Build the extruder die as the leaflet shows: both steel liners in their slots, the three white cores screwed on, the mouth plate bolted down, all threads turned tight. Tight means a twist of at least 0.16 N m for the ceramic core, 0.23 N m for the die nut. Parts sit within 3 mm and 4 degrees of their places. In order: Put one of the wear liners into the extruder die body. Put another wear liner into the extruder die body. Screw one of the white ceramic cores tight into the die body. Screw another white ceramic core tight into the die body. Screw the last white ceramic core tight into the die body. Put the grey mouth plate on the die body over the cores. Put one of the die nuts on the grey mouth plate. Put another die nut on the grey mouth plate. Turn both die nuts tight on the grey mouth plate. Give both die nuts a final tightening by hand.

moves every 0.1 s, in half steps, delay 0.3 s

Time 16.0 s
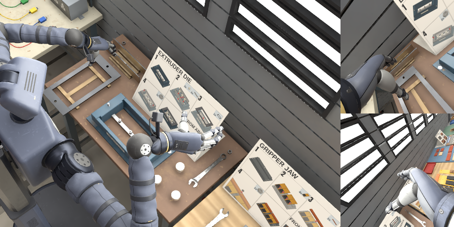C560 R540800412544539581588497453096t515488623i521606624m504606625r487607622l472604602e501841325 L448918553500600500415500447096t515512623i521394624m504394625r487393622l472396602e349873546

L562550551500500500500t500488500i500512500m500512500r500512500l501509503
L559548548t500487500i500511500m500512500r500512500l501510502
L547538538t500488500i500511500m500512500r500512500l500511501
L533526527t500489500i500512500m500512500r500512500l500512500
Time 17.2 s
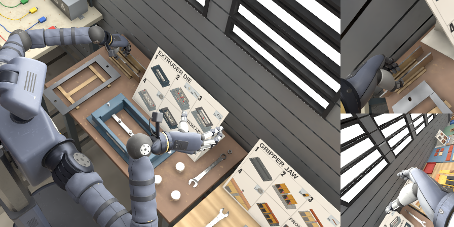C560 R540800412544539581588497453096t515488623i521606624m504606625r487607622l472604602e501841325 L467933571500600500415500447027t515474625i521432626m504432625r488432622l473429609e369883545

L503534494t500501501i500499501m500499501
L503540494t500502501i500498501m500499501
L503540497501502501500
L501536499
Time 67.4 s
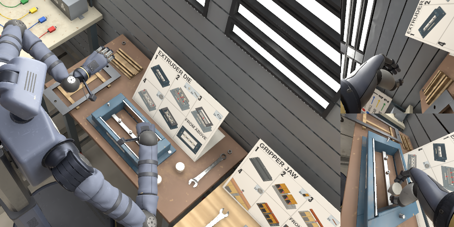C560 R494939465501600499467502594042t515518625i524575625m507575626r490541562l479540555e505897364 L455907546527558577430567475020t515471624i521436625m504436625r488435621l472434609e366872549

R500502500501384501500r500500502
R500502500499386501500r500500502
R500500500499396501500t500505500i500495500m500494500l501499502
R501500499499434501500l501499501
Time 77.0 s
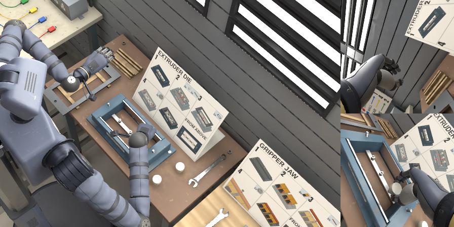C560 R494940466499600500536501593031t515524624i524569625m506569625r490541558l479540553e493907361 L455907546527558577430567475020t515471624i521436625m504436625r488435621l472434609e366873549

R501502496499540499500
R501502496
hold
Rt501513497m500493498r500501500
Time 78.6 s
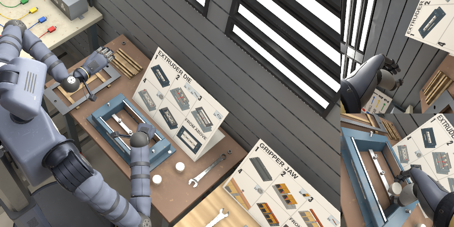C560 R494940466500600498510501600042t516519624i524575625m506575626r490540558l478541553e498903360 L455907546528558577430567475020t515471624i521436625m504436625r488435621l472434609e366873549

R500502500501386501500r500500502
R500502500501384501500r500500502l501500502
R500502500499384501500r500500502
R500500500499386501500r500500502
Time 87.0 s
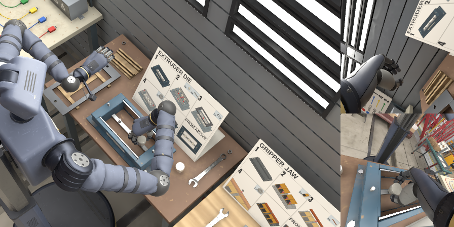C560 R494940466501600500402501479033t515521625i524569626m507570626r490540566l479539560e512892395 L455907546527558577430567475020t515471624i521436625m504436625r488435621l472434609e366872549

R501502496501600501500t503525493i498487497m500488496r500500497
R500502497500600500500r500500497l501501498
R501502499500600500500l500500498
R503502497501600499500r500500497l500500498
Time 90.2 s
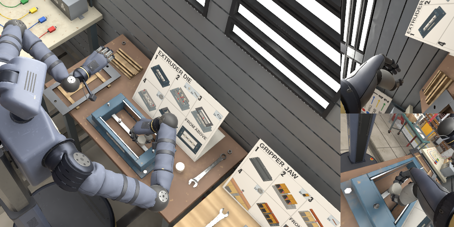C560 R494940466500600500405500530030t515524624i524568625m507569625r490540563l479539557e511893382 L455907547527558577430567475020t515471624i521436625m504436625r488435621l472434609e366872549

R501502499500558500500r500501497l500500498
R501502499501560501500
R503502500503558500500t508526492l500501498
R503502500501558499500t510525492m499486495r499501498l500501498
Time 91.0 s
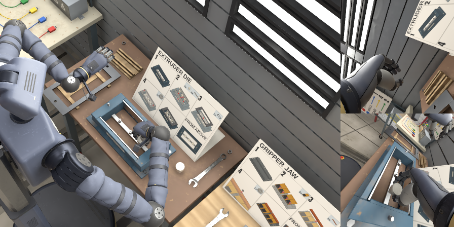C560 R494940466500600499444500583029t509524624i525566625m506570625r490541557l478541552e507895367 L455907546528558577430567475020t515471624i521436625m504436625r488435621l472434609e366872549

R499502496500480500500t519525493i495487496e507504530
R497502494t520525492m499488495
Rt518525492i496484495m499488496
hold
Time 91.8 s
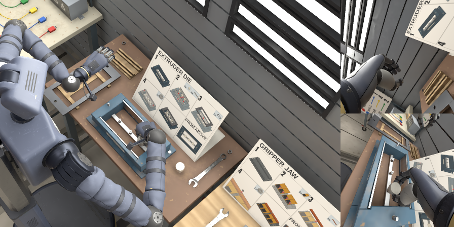C560 R495940466500600500461500592028t511525624i524569626m506567625r490543556l478541551e506895363 L455907547527558577430567475020t515471624i521436625m504436625r488435621l472434609e366872549

Rt501497500i500502500m500502499
R490504490t502497500i500503500m500503499
Rt502494500i500507500m501505499r500499502l500499501
Rt503494500m501507499r500498504
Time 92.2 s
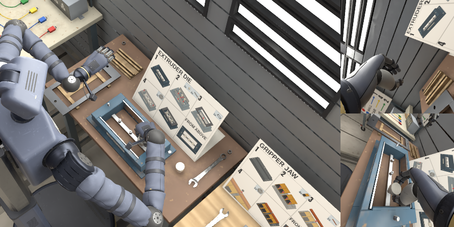C560 R494940466500600500462500593033t510522624i524571626m506569626r490543556l478541551e506895363 L455907547527558577430567475020t515471624i521436625m504436625r488435621l472434609e366872549

Rt503496500m501507499r500496505l501498505 L503502497
Ri500501499m500503500r500498506l501499504
R501500499r500500504 L500500500
R501480499r500501503l500500502 L487500513500508500500
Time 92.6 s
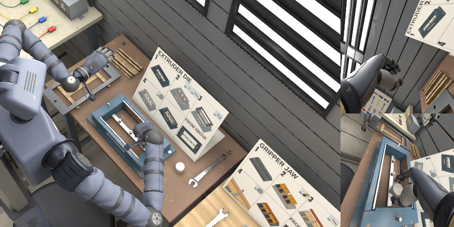C560 R493940465499600499462500593045t512517624i524577626m507576625r490542558l478541552e505895362 L455907546527558577430567475020t515471624i521436625m504436625r488435621l472434609e366872549

R504458496t501497500i500503500m500502500r500500502 L472500531500516500500
R523448486501496499500r500500502l500500502 L453500549500524500500
R545452472500490500500r500500502 L443498559500530500500
R572472456500484500500l500500502 L450498549500528500500
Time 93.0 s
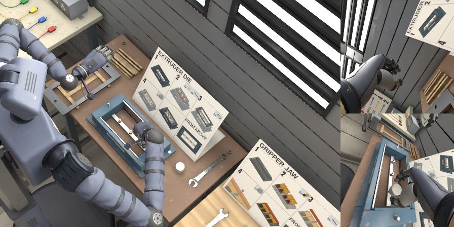C560 R493937465499600499462500593047t514516624i524577625m507578625r490541564l478540556e506895363 L453907549530558576429567478020t515471624i521436625m504436625r488435621l472434609e363871549

R595496445500478500500 L466500534500520500500
R605514441500476500500 L484502518500510500500
R603524442499476501500
R598532445500476500500
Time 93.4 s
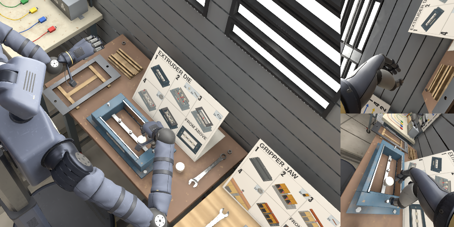C560 R504928458500600500454501589052t515513624i524580625m507580625r490540566l478539559e510888359 L443906560544557569426567492020t515471624i521436625m504436625r488435621l472434609e339859546

R592536448500478500500 L504500499
R575532456499482499500
R554524469499486499500
R528514483
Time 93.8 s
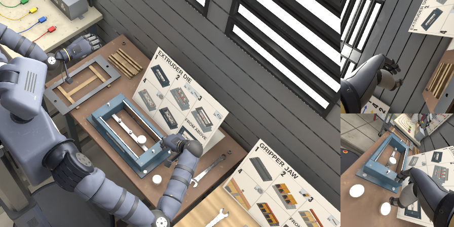C560 R526933446500600500439500579052t515513624i524580625m507580625r490540566l478539559e511884356 L442907562546558567426567494020t515471624i521436625m504436625r488435621l472434609e334856544

R510508493
hold
hold
hold
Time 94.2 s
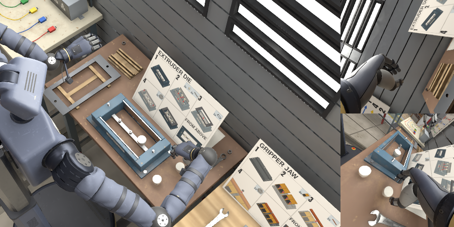C560 R535937441500600500433500574052t515513624i524580625m507580625r490540566l478539559e512884359 L442906562546558567426567494020t515471624i521436625m504436625r488435621l472434609e334856544

hold
R504504499
hold
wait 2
R500518497
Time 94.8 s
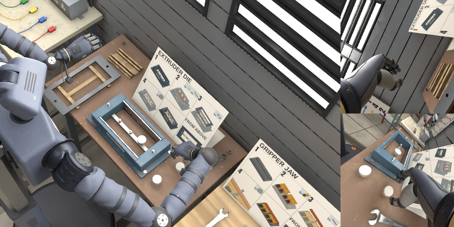C560 R536937441500600499433501574052t515513624i524580625m507580625r490540566l478539559e512884359 L442906562546558567426567494020t515471624i521436625m504436625r488435621l472434609e334856544

R496534496
R496544496
R499544496
R500540497
R500534497
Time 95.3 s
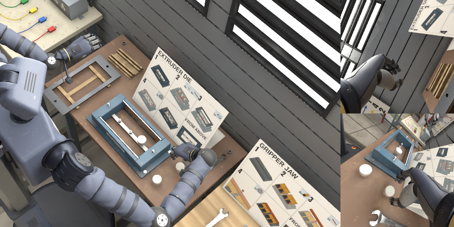C560 R535940441500600499433501574052t515513624i524580625m507580625r490540566l478539559e511885359 L442906562546558567426567494020t515471624i521436625m504436625r488435621l472434609e334856544

R501522499
hold
hold
Rt500504500i500496500m500497500
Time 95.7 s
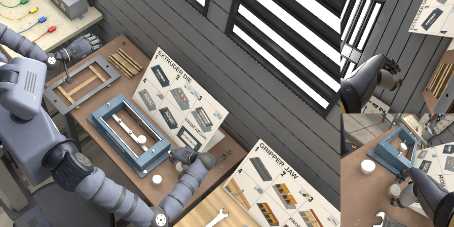C560 R535948440500600499433501574052t515513624i524580625m507580625r490540566l478539559e510888360 L442906562546558567426567494020t515471624i521436625m504436625r488435621l472434609e334856544

Rt500505500i500495500m500496500
Ri500495500
Rt500504500i500495500m500496500
Rt500503500i500495500m500496500
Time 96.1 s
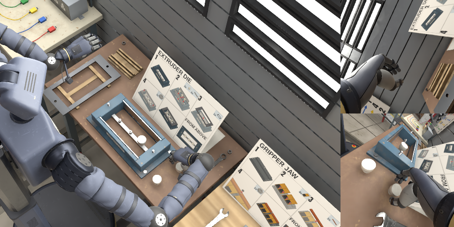C560 R535949440500600499433501574049t515515624i524578625m507579625r490540566l478539559e510889361 L442906562546558567426567494020t515471624i521436625m504436625r488435621l472434609e334856544

Rt500503500i500495500
Rt500499500i500495500m500496500
Ri500495500m500496500
Ri500495500m500496501
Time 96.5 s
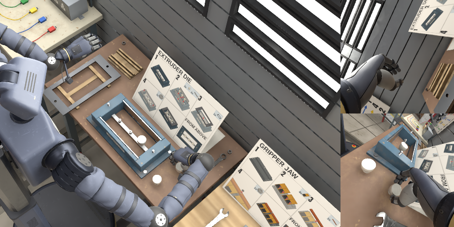C560 R535949440500600499433501574039t515519624i524572625m507574625r490540566l478539559e510889361 L442906562546558567426567494020t515471624i521436625m504436625r488435621l472434609e334856544

Ri500495500m500496500
Ri499500500m500496500
Ri500501500m500495500
Rm500496500
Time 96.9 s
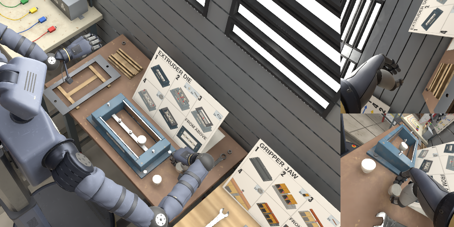C560 R535949440500600499433501574035t515517624i524566626m507569625r490540566l478539559e510889361 L442906562546558567426567494020t515471624i521436625m504436625r488435621l472434609e334856544

Rt500503500i500498500m499500500
Rt501508499i499495499m500498499r500500499l501500499
Rr500500497l501500497
Rt500508499
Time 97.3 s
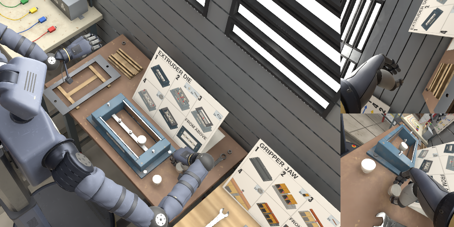C560 R535949440500600499433501574034t515517624i524567626m506566625r490540566l478539559e510889361 L442906562546558567426567494020t515471624i521436625m504436625r488435621l472434609e334856544

Rt500508499i500496499m500497499r500500497
Rt500510499i500495499m499496499r500500497l500500498
Rl501501498
Rt501512498i499493498m500494498r500500497l501501498
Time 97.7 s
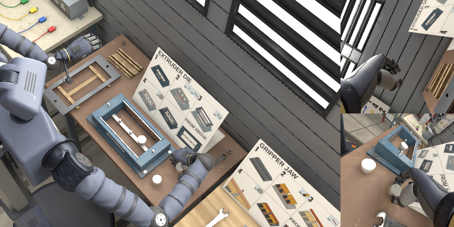C560 R535949440500600499433501574032t515519624i523565625m507566625r490540563l479539556e510889361 L442906562546558567426567494020t515471624i521436625m504436625r488435621l472434609e334856544

Rr500500497l500501498
R501504499l500500498
Rt501512498r500501497l500500498
Rt501513498l500501498
hold
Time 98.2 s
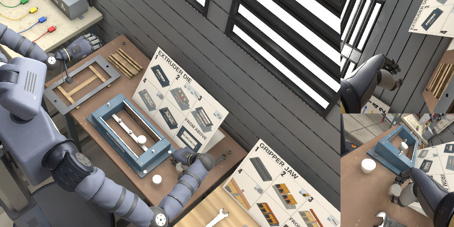C560 R535949440500600499433501574031t515519624i524565625m507566625r490540559l479541553e510889361 L442906562546558567426567494020t515471624i521436625m504436625r488435621l472434609e334856544

Rr499501499
Rt501514498i499493498
Rm499494498r499501499
hold
R501500499t501515497r500501499
R501478499i499492498
R503454500m500493498
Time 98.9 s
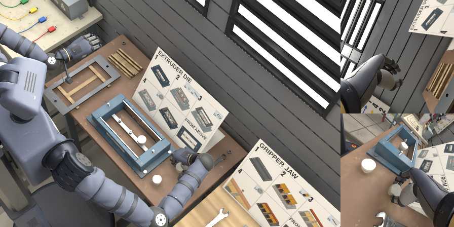C560 R535949440500600499433501574031t515519624i524565625m506566625r490542556l478542551e510889361 L442906562546558567426567494020t515471624i521436625m504436625r488435621l472434609e334856544

R503434497
R499424499
R490424507
R476432518501494501500
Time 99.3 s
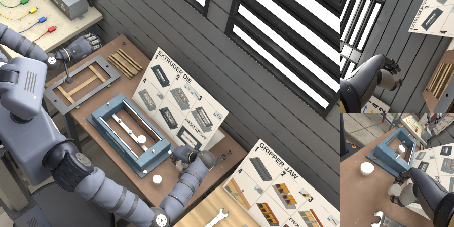C560 R535942440501600499433501574031t514520624i524565625m506566625r490543556l478542551e511887359 L442907562546558567426567494020t515471624i521436625m504436625r488435621l472434609e334856544

R458450531500474500500
R442468544500452500500
R426486554499440501500e520512588
R415496562499438501500
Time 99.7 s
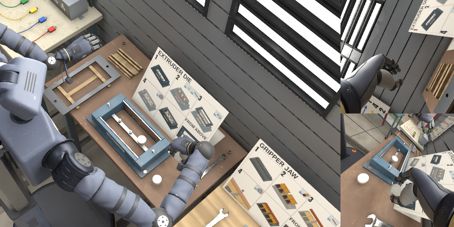C560 R530926443501600500430501571031t514520624i524565625m506566625r490543556l478542551e513882358 L442906561546558567426567494020t515471624i521436625m504436625r488435621l472434609e334856544

R409500565501438501500
R408502566501438501500
R408502566500440500500
R408502566500440500500e491496630
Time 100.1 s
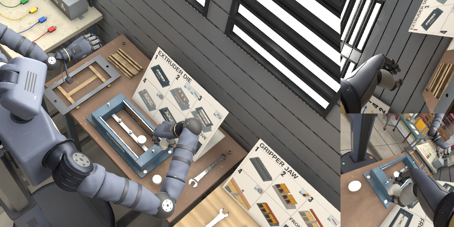C560 R511923458501600500404501528031t514520624i524565625m506566625r490543556l478542551e516885377 L442907562546558567426567494020t515471624i521436625m504436625r488435621l472434609e334856544

R414506561500438500500e496472626
R425510552500442500500e491468619
R445520538500460500500e480486596
R462528527501478501500
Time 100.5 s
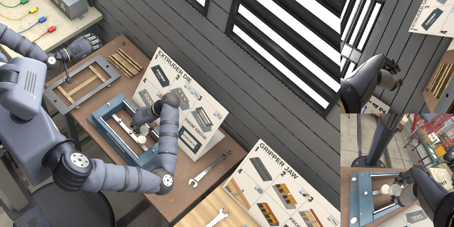C560 R493923471501600500401501488031t514520624i524565625m506566625r490543556l478542551e515886395 L442906562546558567426567494020t515471624i521436625m504436625r488435621l472434609e334856544

R477538514501490501500
R490548504
R500548500
R500542500
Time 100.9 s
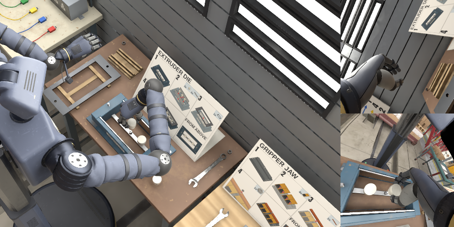C560 R482927479501600500408501462031t514520624i524565625m506566625r490543556l478542551e513883411 L442906562546558567426567494020t515471624i521436625m504436625r488435621l472434609e334856544

R500526497t502515497i498492498
R500510497
hold
hold
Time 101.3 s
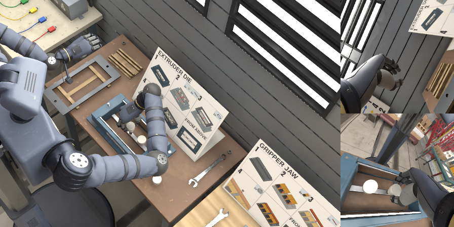C560 R481937479501600500408501461031t514520624i524565625m506566625r490543556l478542551e510887413 L442907562546558567426567494020t515471624i521436625m504436625r488435621l472434609e334856544

hold
hold
hold
R500500497
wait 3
R500506497
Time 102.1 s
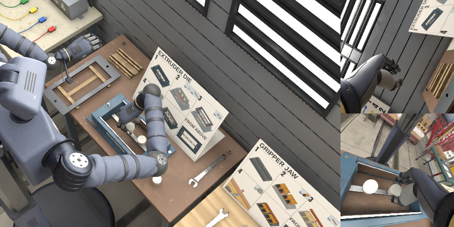C560 R481937479501600500408501462031t515520624i523565626m506566625r490543556l478542551e510887412 L442906562546558567426567494020t515471624i521436625m504436625r488435621l472434609e334856544

R501510496
R501510496
R503508497
R501506499
hold
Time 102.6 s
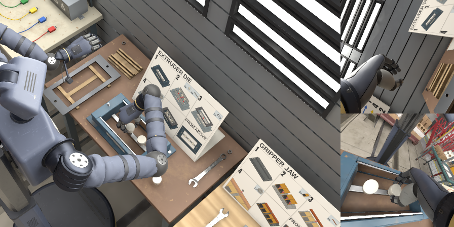C560 R481938479501600500408501462031t515520624i523565626m506566625r490543556l478542551e510888412 L442907562546558567426567494020t515471624i521436625m504436625r488435621l472434609e334856544

hold
R501504499500542500500
R500504500500582500500
R500504500501598501500e504522436
R503504500501600501500
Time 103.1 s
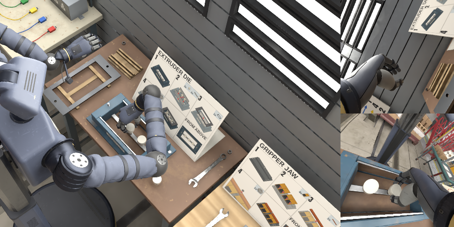C560 R481939479501600500406501465031t515519624i523565626m506565625r490543556l478542551e510889409 L442906562546558567426567494020t515471624i521436625m504436625r488435621l472434609e334856544

R503504500500600500500
R503504500500600500500
R504504501501600501500
R506504500503598500500
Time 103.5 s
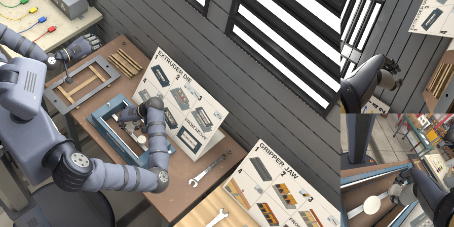C560 R480939480501600500404501527031t514520624i523565626m506566625r490543556l478542551e511892396 L442906561546558567426567494020t515471624i521436625m504436625r488435621l472434609e334856544

R506504497501598499500
R506504497500600500500
R506504497500600500500e442562510
R506504497501600499500
